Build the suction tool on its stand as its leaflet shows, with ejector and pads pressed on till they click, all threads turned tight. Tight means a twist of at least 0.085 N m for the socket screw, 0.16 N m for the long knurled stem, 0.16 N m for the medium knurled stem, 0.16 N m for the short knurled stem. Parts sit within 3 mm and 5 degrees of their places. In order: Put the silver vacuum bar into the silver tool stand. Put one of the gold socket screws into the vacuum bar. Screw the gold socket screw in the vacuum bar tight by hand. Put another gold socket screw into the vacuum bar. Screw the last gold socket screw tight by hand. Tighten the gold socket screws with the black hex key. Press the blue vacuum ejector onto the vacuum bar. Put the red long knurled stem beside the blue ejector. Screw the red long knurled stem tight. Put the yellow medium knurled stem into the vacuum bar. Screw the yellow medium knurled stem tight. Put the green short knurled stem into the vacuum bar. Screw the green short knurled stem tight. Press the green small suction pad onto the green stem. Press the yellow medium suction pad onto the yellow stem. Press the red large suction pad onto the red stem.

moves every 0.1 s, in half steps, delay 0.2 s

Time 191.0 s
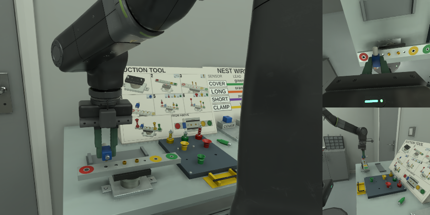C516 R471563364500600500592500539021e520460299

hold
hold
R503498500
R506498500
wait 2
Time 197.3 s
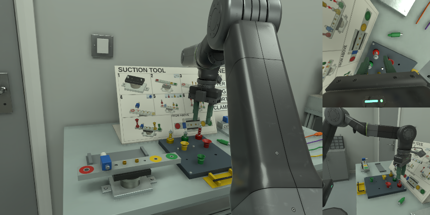C516 R542566443500600500581500441042e535485353

R500510497
R498530496
R498550496
R497558497
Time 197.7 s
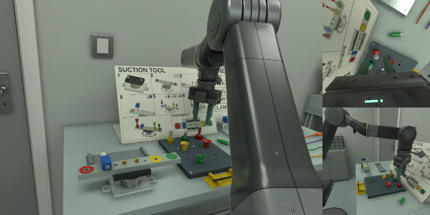C516 R542568443500600500580500441042e535485353

R498554499
R500546497
R500530497
R500514497
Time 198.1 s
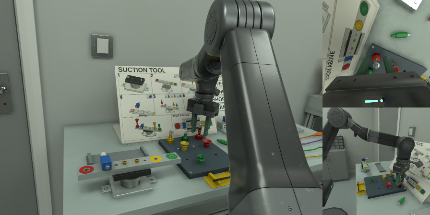C516 R542580443500600499580500441042e534488356

hold
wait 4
R498496496
hold
R497498497
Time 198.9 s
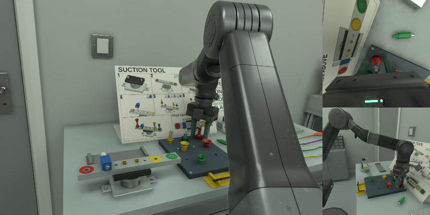C516 R542583443500600500580500441042e534489357

hold
hold
R500498497500500500460
R500498497500500500460
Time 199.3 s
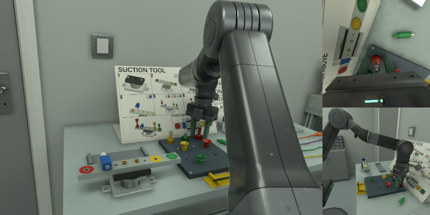C516 R542583443500600500580500441042e534489357

R500498497500500500460
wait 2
R498498499503500500474
hold
R500498497500500500500
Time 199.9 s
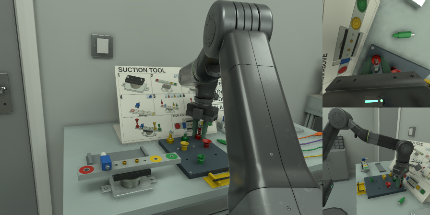C516 R542583442500600499580500441025e534489357

hold
hold
hold
hold
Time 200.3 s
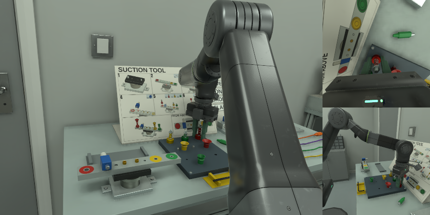C516 R542583442500600500580500441025e534489357

hold
R500480497
R498460496500498500500
R489442488500490500500
R475438473500480500500
R455438451500472500500
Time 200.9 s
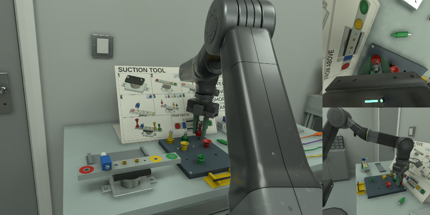C516 R542577442500600500581500442025e534487355

R437444432500466500500
R428452422500464500500
R425462419500464500500
R426470417500464500500
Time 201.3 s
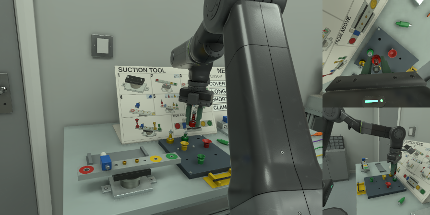C516 R531565431500600500592500461025e531479345

R423474418500464500500
R422478416499464502500
R423482415497464500500
R423486415497464500500
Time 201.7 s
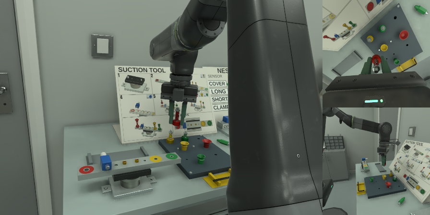C516 R514559414500600501599500487025e526469329

R423488415500464500500
R423490415500464500500
R423492415499464502500
R422496416499464502500
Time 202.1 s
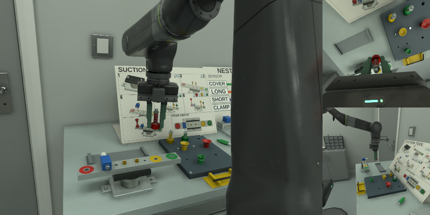C516 R497556396501600501599499514025e523464316

R423498415499464502500
R423502415499464502500
R424508416499464502500
R425516419500464500500
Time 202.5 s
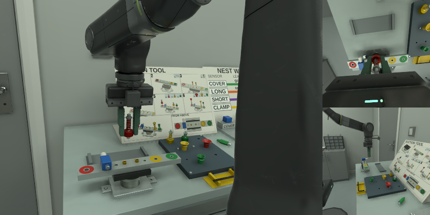C516 R480556379500600500592499540025e521461305

R429522423500466500500
R448530441499472502500
R470534464499480502500
R486522485
